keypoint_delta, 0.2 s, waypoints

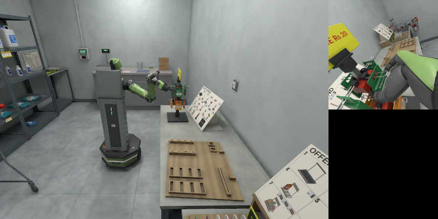R 65 441 1404, 89 46 4, 4 0 -100, 33, tips 15 13 124, 15 78 125, 6 45 63, -10 43 56. Base. Camera 1579, 0 42 91, 100 -1 0

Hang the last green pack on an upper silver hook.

R500500500500500487499500513t500499500i500501500m500500500r500500500 B500500500
